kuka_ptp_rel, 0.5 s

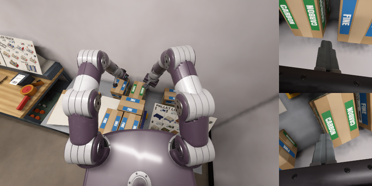R joints -11 44 19 88 32 23 9, 512 -58 280, 12 23 -97, 43 86 26, 0. L joints -2 48 20 79 55 22 -78, 586 103 277, 31 -32 -90, 51 85 -13, 0. Torso joints 833. Base. Head 0 58. Camera 13 0 995, 53 0 -85, 0 -100 0

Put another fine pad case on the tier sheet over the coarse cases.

R: PTP_REL {A1 0.03, A2 18.32, A3 -9.65, A4 -18.90, A5 -16.71, A6 10.30, A7 21.27}
L: PTP_REL {A1 -1.96, A2 18.83, A3 -9.81, A4 -17.82, A5 -10.42, A6 2.38, A7 9.49}
